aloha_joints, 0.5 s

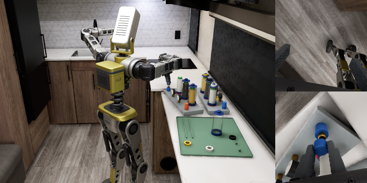R joints 88 -2 -97 61 -98 92 -48, 512 6 110, 8 -22 -97, 93 36 -1, 24. L joints -7 116 17 107 117 -91 22, 359 396 295, 0 0 -100, 0 -100 0, 110. Torso joints 481. Base. Camera -1020 -1314 862, 62 69 -38, 74 -67 -1
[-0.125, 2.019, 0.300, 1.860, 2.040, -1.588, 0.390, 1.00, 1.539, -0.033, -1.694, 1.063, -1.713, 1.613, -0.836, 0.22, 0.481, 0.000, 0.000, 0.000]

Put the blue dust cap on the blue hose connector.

[-0.125, 2.019, 0.300, 1.859, 2.041, -1.588, 0.389, 1.00, 1.530, -0.047, -1.698, 1.033, -1.722, 1.597, -0.853, 0.14, 0.481, 0.000, 0.000, 0.000]
